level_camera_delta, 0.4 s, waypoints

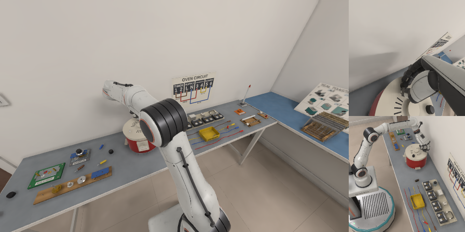R -243 507 650, 0 100 0, 57 0 82, 17, tips 20 46 176, 34 85 178, 8 84 177, -15 61 80, -31 59 73. Camera 682, 0 61 79, 100 0 0

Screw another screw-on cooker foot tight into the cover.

R498500501499540499485t501504499i499497499m500498500r500500500l501499501
